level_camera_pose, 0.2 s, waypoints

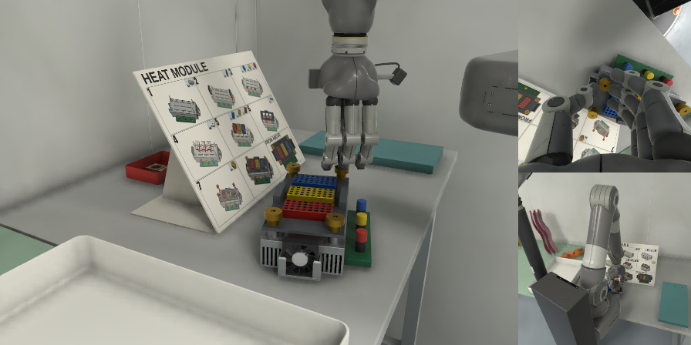R 148 246 744, 0 100 0, 8 0 -100, 14, tips 0 -20 176, 30 18 178, 0 17 178, -30 17 178. Base. Camera 361, 0 35 94, 100 0 0
R537562436500600500508500400014t500500500i500500500m500500500r500500500 B500500500

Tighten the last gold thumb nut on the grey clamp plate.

R537562436500600500549500413014i500500501m500499499r500500501
